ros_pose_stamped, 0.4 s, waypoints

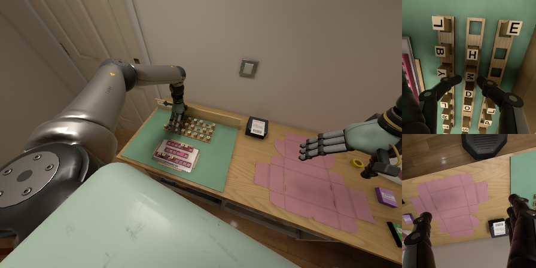R 436 -212 375, 0 0 -100, 0 100 0, 126, tips 0 -75 145, 23 74 147, 0 74 147, -23 74 147. L 588 436 70, -9 0 -100, 99 14 -9, 24, tips 0 22 145, 23 -103 129, 0 -20 147, -23 -102 129. Base. Head 28 53. Camera 121 36 715, 53 28 -80, 47 -88 0
right_pose: {position: {x: 0.4364, y: -0.2120, z: 0.3755}, orientation: {x: 0.000, y: -1.000, z: 0.000, w: 0.001}}
right_gripper: {position: 0.1261}
right_thumb: {thumb_x: 0.0000, thumb_y: -0.0753, thumb_z: 0.1451}
right_index: {index_x: 0.0230, index_y: 0.0736, index_z: 0.1467}
right_middle: {middle_x: 0.0000, middle_y: 0.0736, middle_z: 0.1467}
right_ring: {ring_x: -0.0230, ring_y: 0.0736, ring_z: 0.1467}
left_pose: {position: {x: 0.5879, y: 0.4364, z: 0.0704}, orientation: {x: -0.654, y: -0.755, z: 0.030, w: 0.031}}
left_gripper: {position: 0.0237}
left_thumb: {thumb_x: 0.0000, thumb_y: 0.0217, thumb_z: 0.1453}
left_index: {index_x: 0.0230, index_y: -0.1031, index_z: 0.1287}
left_middle: {middle_x: 0.0000, middle_y: -0.0197, middle_z: 0.1468}
left_ring: {ring_x: -0.0230, ring_y: -0.1025, ring_z: 0.1292}
base: {forward: 0.0000, left: 0.0000, turn_left: 0.000}
head: {pan: 0.488, tilt: 0.919}

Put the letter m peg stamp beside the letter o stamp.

right_pose: {position: {x: 0.4363, y: -0.2120, z: 0.3755}, orientation: {x: 0.000, y: -1.000, z: 0.000, w: 0.002}}
left_pose: {position: {x: 0.5885, y: 0.4364, z: 0.0528}, orientation: {x: -0.654, y: -0.755, z: 0.030, w: 0.031}}
left_gripper: {position: 0.0145}
left_thumb: {thumb_x: 0.0000, thumb_y: 0.0157, thumb_z: 0.1453}
left_index: {index_x: 0.0230, index_y: -0.1030, index_z: 0.1288}
left_middle: {middle_x: 0.0000, middle_y: -0.0147, middle_z: 0.1468}
left_ring: {ring_x: -0.0230, ring_y: -0.1032, ring_z: 0.1293}
base: {forward: -0.0001, left: 0.0001, turn_left: 0.000}
